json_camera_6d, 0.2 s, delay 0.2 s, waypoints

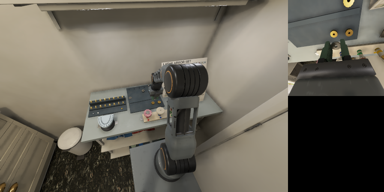R 84 10 756, -1 66 75, 97 -18 16, 26. Base. Camera 664, 0 -67 -75
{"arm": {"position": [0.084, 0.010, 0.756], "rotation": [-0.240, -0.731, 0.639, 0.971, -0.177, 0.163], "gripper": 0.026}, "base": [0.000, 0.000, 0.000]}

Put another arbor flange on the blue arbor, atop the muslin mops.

{"arm": {"position": [0.113, 0.057, 0.678], "rotation": [-0.246, -0.722, 0.646, 0.969, -0.181, 0.167], "gripper": 0.000}, "base": [0.000, 0.000, -0.001]}
